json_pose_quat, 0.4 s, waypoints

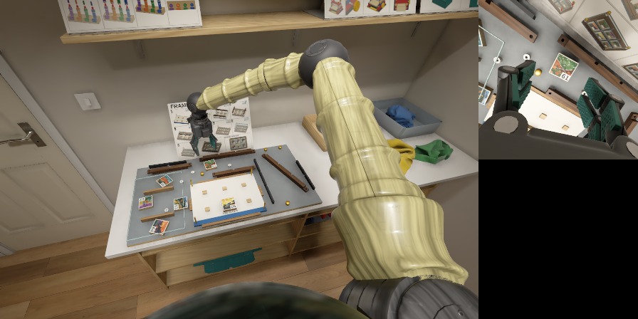R 876 -189 1000, 1 0 -100, 14 -99 0, 76. Base. Head -24 44. Camera 125 -34 1649, 66 -29 -70, -41 -91 0
{"arm": {"position": [0.876, -0.189, 1.000], "rotation": [0.001, 0.997, 0.073, 0.004], "gripper": 0.076}, "base": [0.000, 0.000, 0.000], "head": [-0.418, 0.771]}

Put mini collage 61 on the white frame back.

{"arm": {"position": [0.878, -0.204, 0.920], "rotation": [0.000, 1.000, -0.025, 0.003]}, "head": [-0.416, 0.771]}
